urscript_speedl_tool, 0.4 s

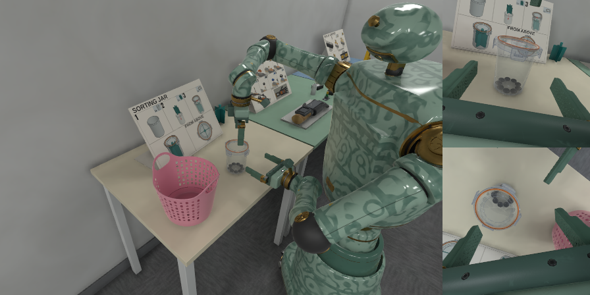R 71 497 811, 0 100 -1, 2 -1 -100, 110. L 148 609 775, -72 1 70, 70 0 72, 110. Base. Camera 1483, 0 57 82, 100 -1 0

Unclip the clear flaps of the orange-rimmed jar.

speedl(in_tool([-0.007, -0.084, 0.019, -0.02, 0.02, 0.02]), a=5) # right
rq_move(0) # right
speedl(in_tool([0.000, 0.000, 0.000, 0.00, 0.00, 0.00]), a=5) # left
rq_move(0) # left
set_base([0.000, 0.000, 0.000])
